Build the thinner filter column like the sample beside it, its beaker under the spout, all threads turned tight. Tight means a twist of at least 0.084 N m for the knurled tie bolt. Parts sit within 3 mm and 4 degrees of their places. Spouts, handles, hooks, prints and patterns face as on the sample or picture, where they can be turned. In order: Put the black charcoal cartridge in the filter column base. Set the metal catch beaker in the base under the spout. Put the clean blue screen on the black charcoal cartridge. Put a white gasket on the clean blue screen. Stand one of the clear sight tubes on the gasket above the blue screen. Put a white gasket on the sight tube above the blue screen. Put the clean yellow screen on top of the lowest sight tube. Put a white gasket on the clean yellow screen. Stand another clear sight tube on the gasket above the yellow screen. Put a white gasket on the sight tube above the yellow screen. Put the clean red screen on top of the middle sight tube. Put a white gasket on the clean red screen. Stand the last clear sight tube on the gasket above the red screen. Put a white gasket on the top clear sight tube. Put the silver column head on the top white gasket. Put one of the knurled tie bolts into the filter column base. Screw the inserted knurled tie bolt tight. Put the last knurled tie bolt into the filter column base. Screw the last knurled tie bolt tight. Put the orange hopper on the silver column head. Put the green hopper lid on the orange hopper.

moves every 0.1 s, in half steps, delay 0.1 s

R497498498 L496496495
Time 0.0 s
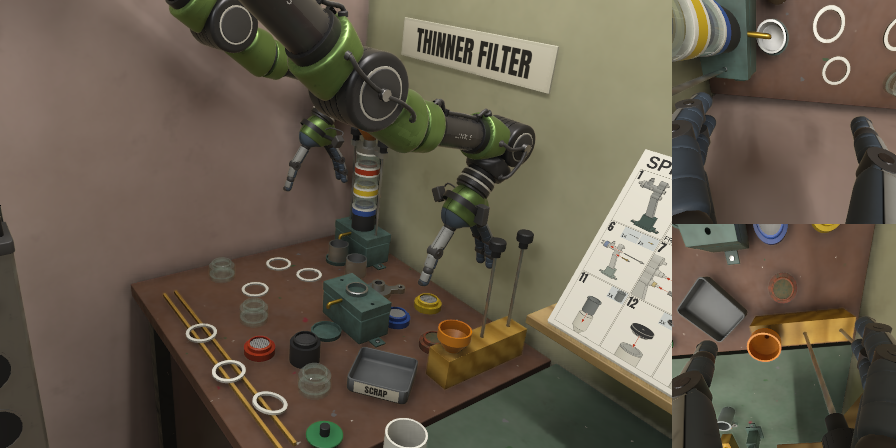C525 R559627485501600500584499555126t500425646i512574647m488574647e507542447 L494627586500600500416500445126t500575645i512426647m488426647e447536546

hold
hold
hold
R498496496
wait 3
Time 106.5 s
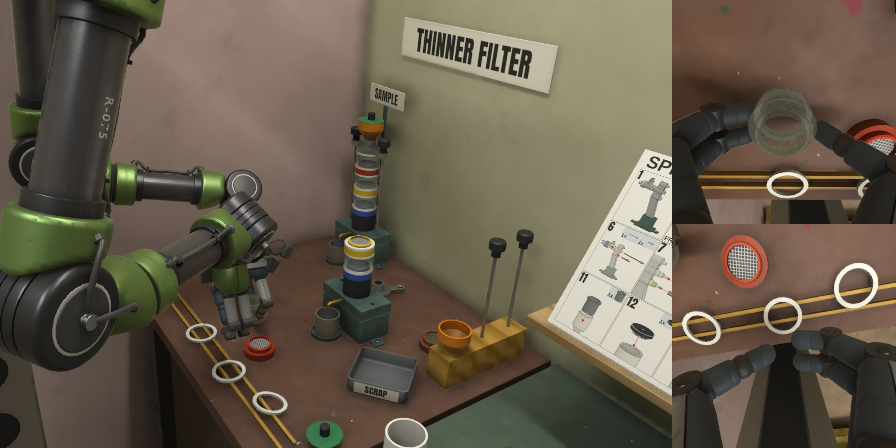C525 R461649465500600500547500412014t500484630i512515630m488515631e436581371 L467666508500600500548500412049t500533631i512467632m488467633e380589495

R443530583 L544404501
R440544588 L561396499
R442554584 L571394498
R452558564502500501500 L575396499
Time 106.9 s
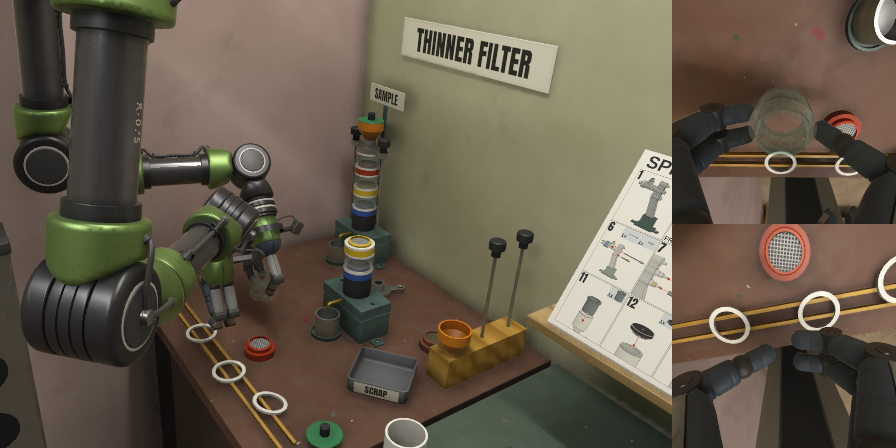C525 R453653476500600499547499412014t500484630i512515630m488515631e445584377 L473652507500600500548500412049t500533631i512467632m488467633e383589497

R467554543 L578398498
R479540523 L583400498
R490524508 L585402498
L590408498
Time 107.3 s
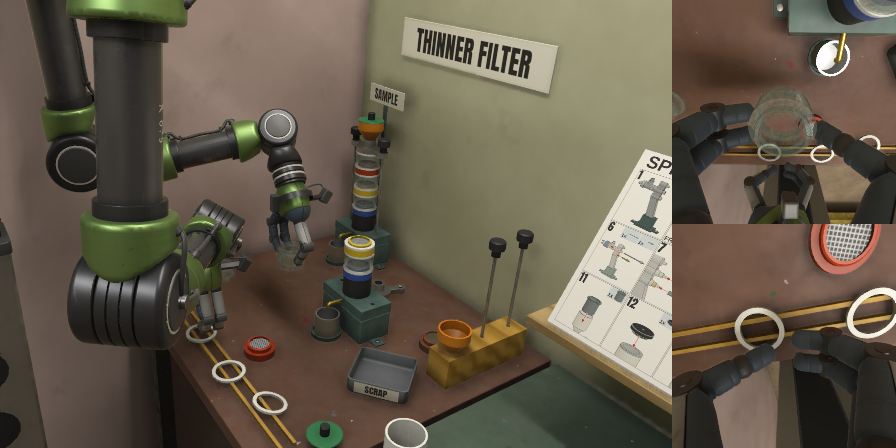C525 R447663485500600500547500412014t500484630i512515630m488515631e449587386 L488633507500600500548500412049t500533631i512467632m488467633e399589501

L596418499
L602432501
L606450503
L594472503
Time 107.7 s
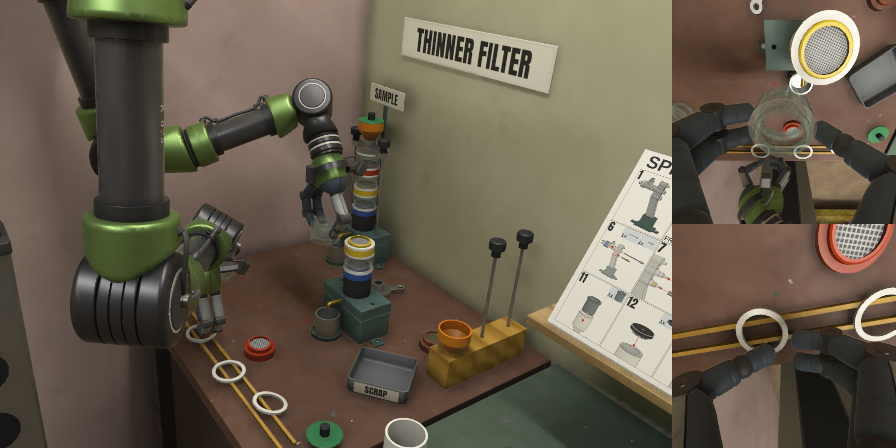C525 R447664486500600500547500412014t500484630i512515630m488515631e449587386 L503621507500600500548500412049t500533631i512467632m488467633e413586504

L573492502
L547504500
hold
hold
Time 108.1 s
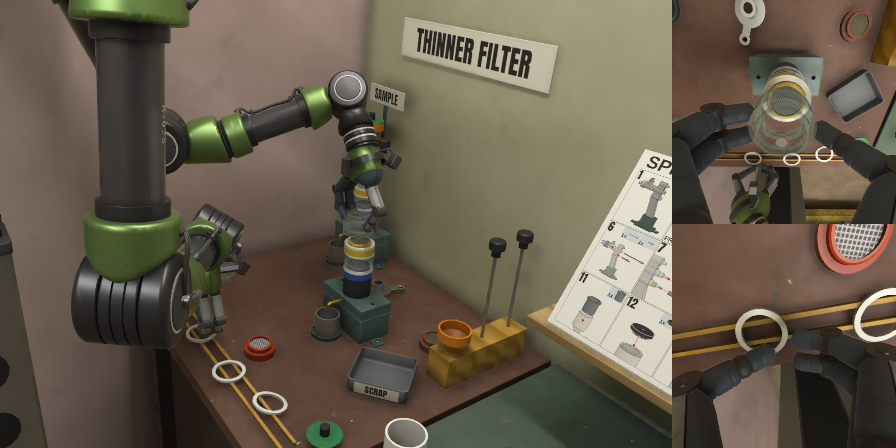C525 R447664485500600500547500412014t500484630i512515630m488515631e449587386 L517619508499600500548500412049t500533631i512467632m488467633e426582506

L500500500
hold
hold
R500510500497500498500 L497510501
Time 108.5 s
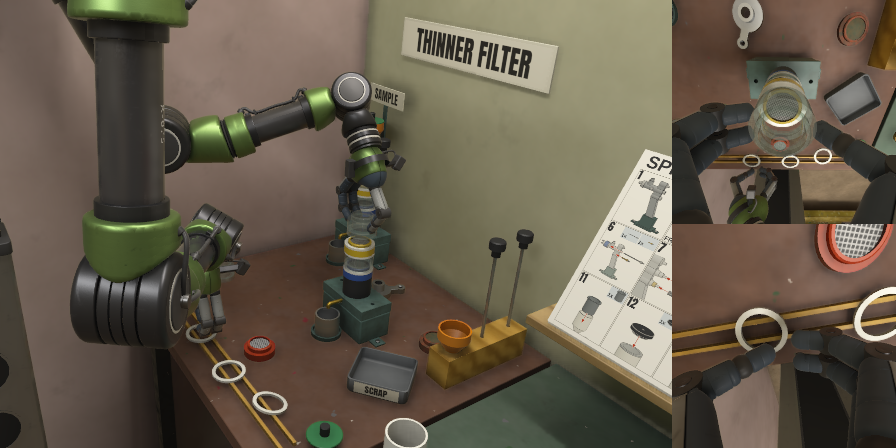C525 R447664485500600500547500412014t500484630i512515630m488515631e449587386 L518619508500600500548500412049t500533631i512467632m488467633e427582506

R500522500493500496500 L495520501
R500534500490500494500 L493528500
R500538500491500495500 L496524500
R498534499 L497516501
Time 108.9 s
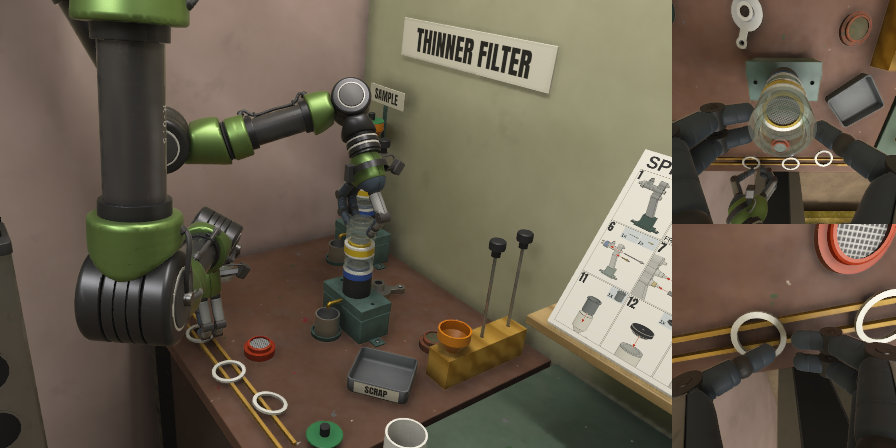C525 R447667485501600497547497412014t500484630i512515630m488515631e450587388 L517622508500600500548500412049t500533631i512467632m488467633e426582506

R498526499497500498500 L498508499
R498514499
hold
hold
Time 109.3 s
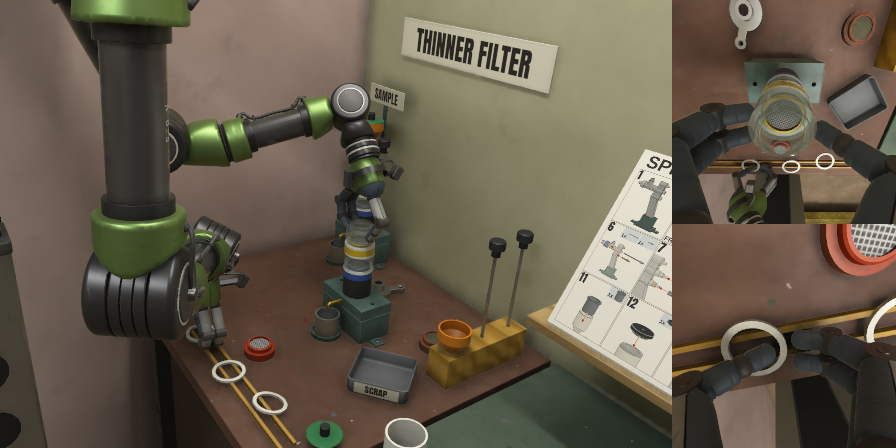C525 R447672485503600494547493412014t500484630i512515630m488515631e450588391 L517624508500600500548500412049t500533631i512467632m488467633e425582506

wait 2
L501498498
hold
L502498497
L502498497
L504498498
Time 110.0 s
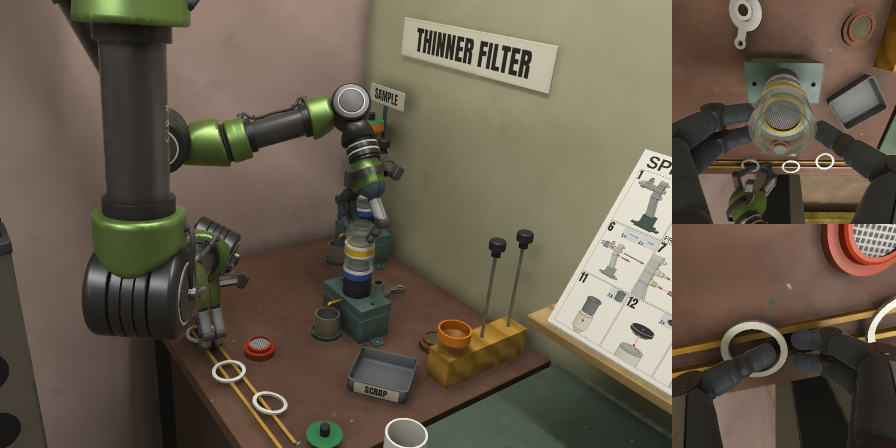C525 R447672485503600494547493412014t500484630i512515630m488515631e450588391 L518624508500600500548500412048t500533631i512467632m488467633e426582506

hold
hold
L498498499
L496498500
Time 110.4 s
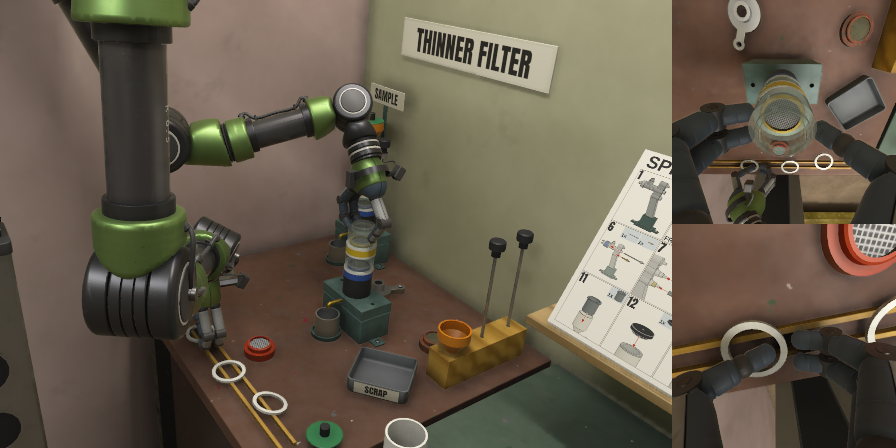C525 R447672485503600494547493412014t500484630i512515630m488515631e450588391 L518624507500600500548500412048t500533631i512467632m488467633e426582506

hold
L495500501t500495499
hold
hold
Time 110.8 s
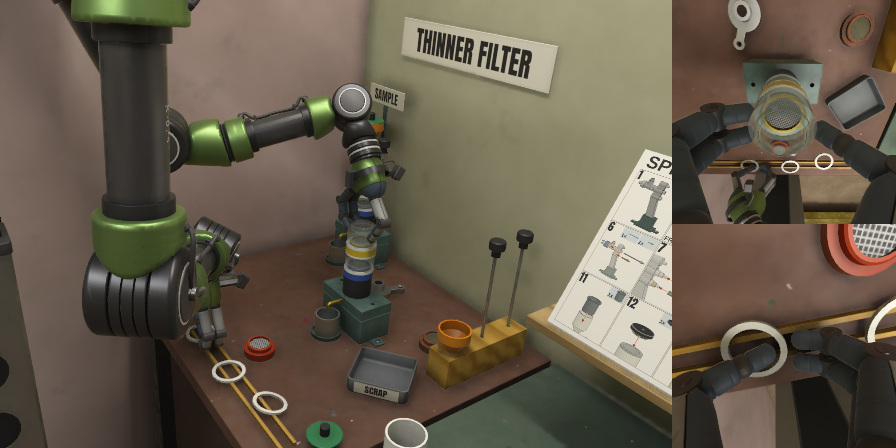C525 R447672485503600494547493412014t500484630i512515630m488515631e450588391 L518624508500600500548500412049t500533631i512467632m488467633e426582506

hold
Rt500502500i500499501m500498500 Lt500496499
Rt500505500i500496501m500495500 Lt500498499i500502499m500502499
Rt500505500i500495500m500495500 Lt500500501i500500501m500500501
Rt500505500i500495500m500495500 Lt500501503i500498503m500498503
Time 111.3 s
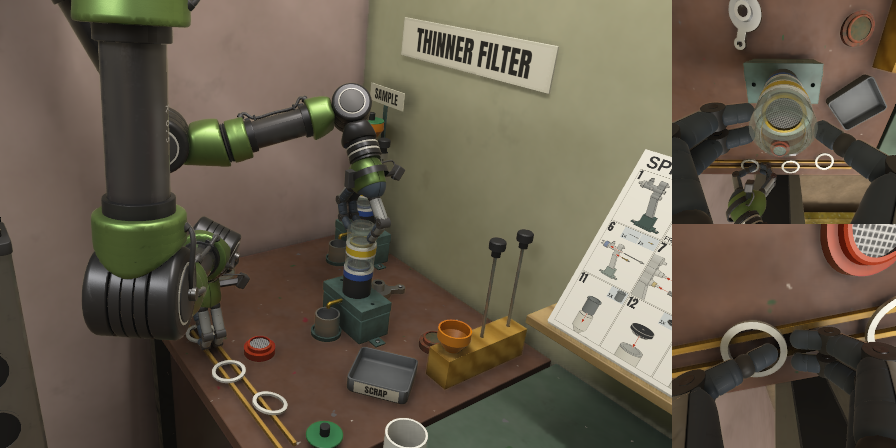C525 R447672485503600494547493412008t500487630i512513631m488512631e450588391 L518624508500600500548500412049t500534631i512467632m488467632e426582506

Rt500505500i500495500m500495500 Lt500503505i500497505m500497505
Rt500505500i500495500m500495500 Lt500504506i500496506m500496506
Rt500501500i500499500m500499500 Li500497505
Rt500502498i500498498m500498498 L498498499t500502503i500498503m500498503
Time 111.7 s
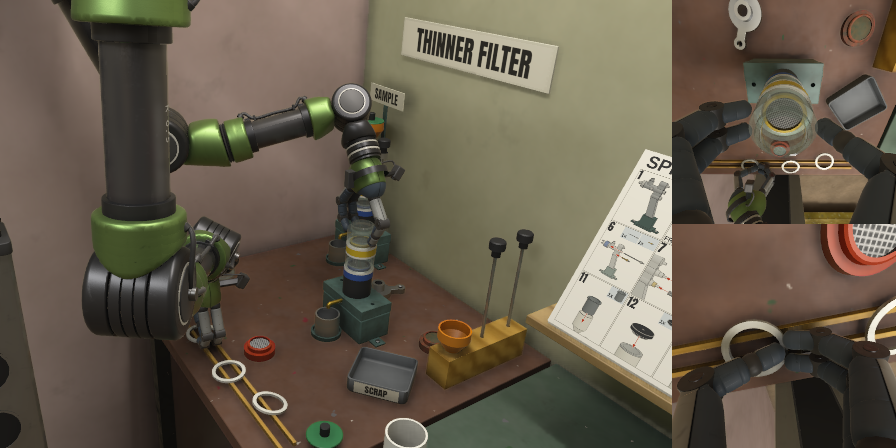C525 R447672485503600494547493412000t500492630i512507631m488507631e450588391 L518624508500600500548500412059t500538638i512462639m488462639e426582506

Rt500504496i500497497m500496497 Lt500501501i500499501m500499501
Rt500506496i500496497 Lt500501500
Rt500504498i500496498m500496498 Lt500501500
L498484499
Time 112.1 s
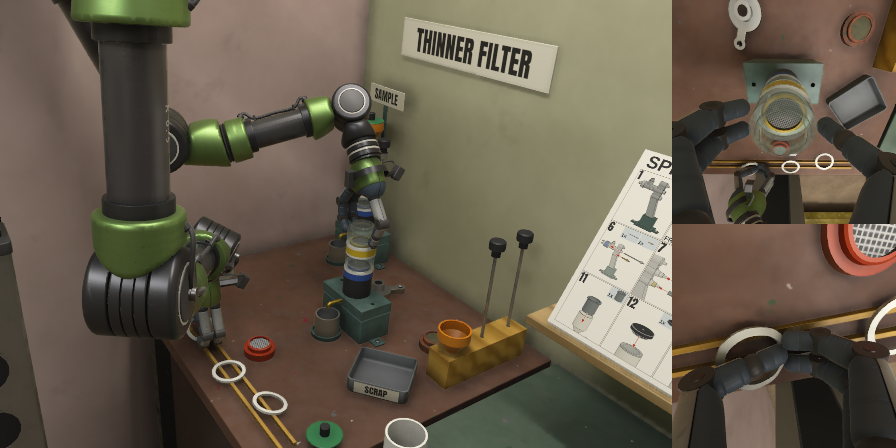C525 R447672485503600494547493412000t500494627i512507630m488506630e450588391 L518624508500600500548500412061t500539639i512462640m488461640e426582506

Rm500495497 L498466499
L498450499
L498446499
L498456499
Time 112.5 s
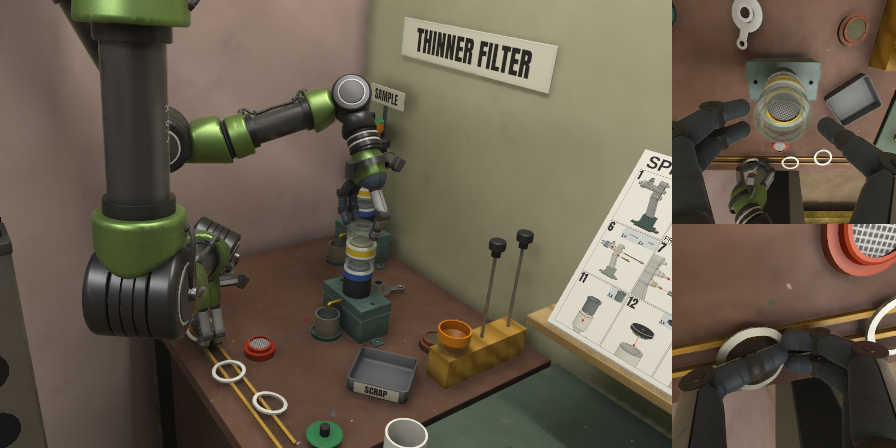C525 R447672485503600494547493412000t500494628i512507630m488506631e450588391 L518619508500600500548500412061t500540639i512462640m488461640e426582506

hold
hold
hold
hold
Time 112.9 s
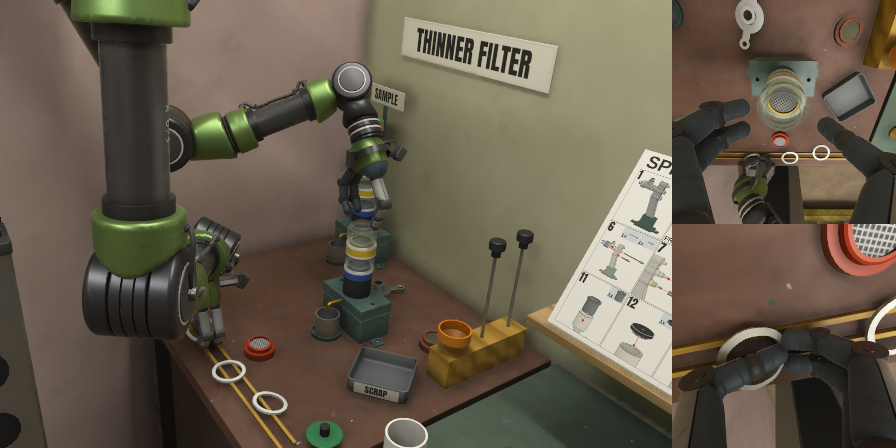C525 R447672485503600494547493412000t500494628i512507630m488506631e450588391 L518615508500600500548500412061t500540639i512462640m488461640e427581507

R498494499t500502500
R498488499t500501500i500497498m500496497
R498484499
R498482499
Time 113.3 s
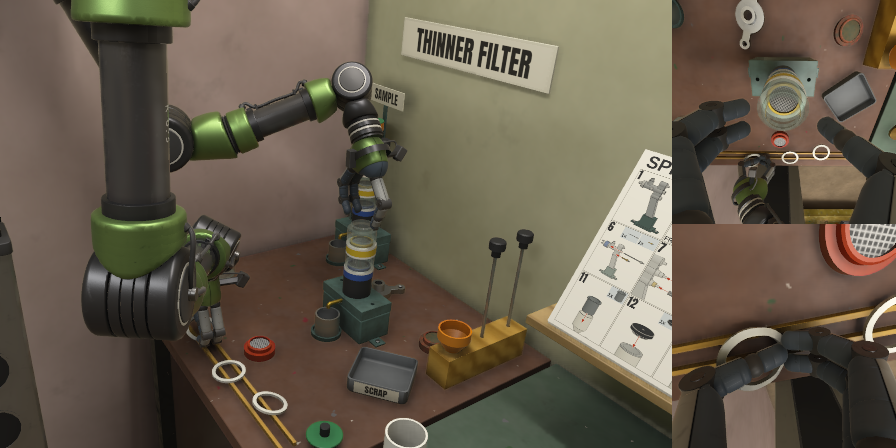C525 R447671485503600494547493412000t500494628i512507630m488506631e450588391 L518615508500600500548500412061t500540639i512462640m488461640e428581507

Rt500500501
R498492499i500498498
hold
hold
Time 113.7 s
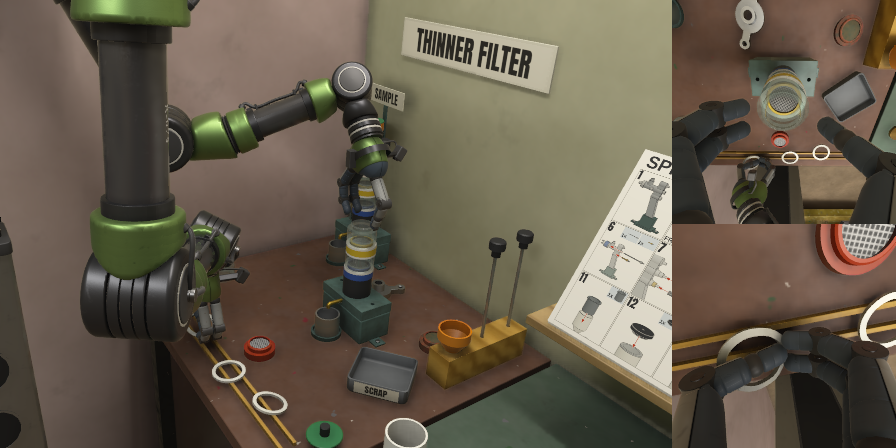C525 R447669485503600494547493412000t500494628i512507630m488506631e450588390 L518615508500600500548500412061t500540639i512462640m488461640e428581507

Rm500497497
hold
R498496499 L494492506t500500499m500500499
R498488499 L491480515500498500500
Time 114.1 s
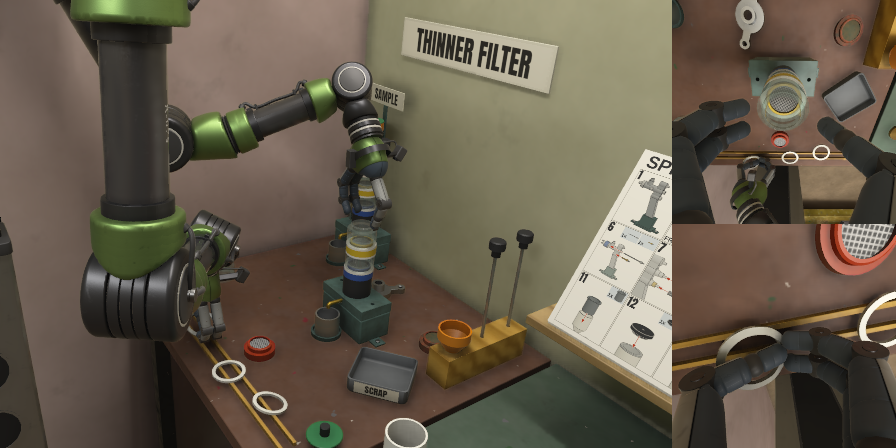C525 R447669485503600494547493412000t500494628i512507630m488506630e450588390 L518615508500600500548500412061t500540639i512462640m488461640e428581507

R502470501 L479476539500496500500
R508452502 L466482568500490500500
R524432507 L453504590500488500500
R547416512502500501500 L445530602500486500500
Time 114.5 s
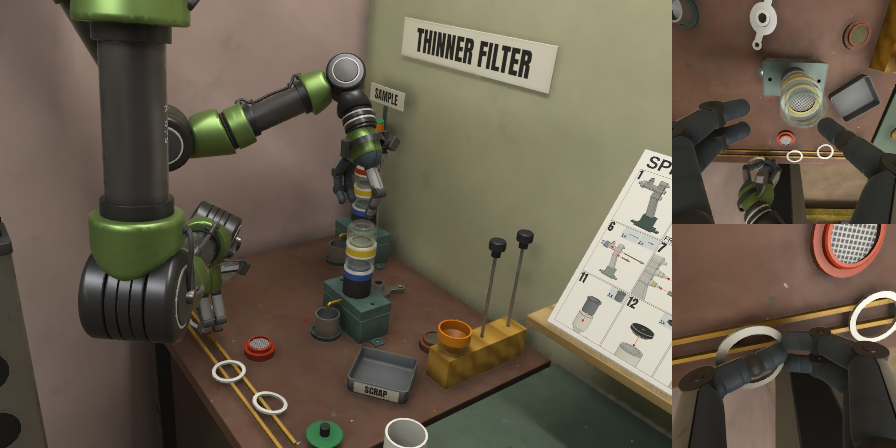C525 R448663485503600494547494412000t500494629i512507630m488506630e450588389 L514612515500600500551500414061t500540638i512462640m488462639e426581508

R567408517 L447558596500484500500
R581406521502500501500 L449584584500484500500
R590408521502500501500 L456600569501486498500
R594410522 L462608559503488499500
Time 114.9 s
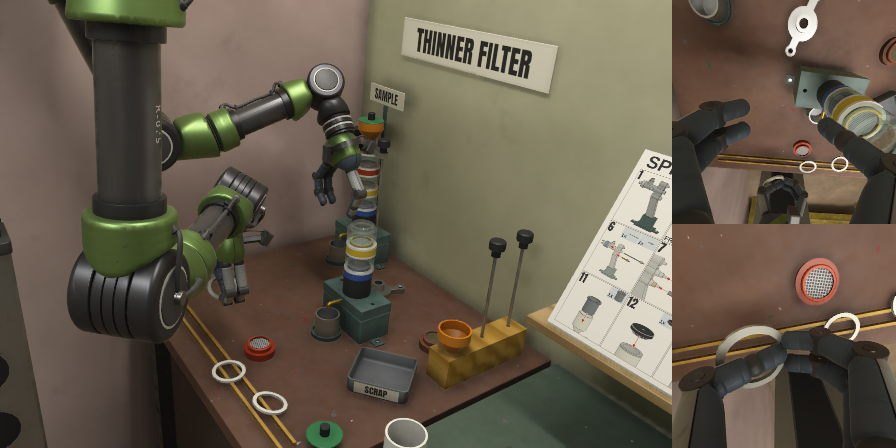C525 R459649488502600495547495412000t500494629i512507630m488506630e447588390 L506622531500600499558499419061t500540638i512462640m488462639e419584511

R598412524503500499500 L471600544
R598414524 L481582528502494501500
R598416524503500499500 L489556514
R600416523 L494530506
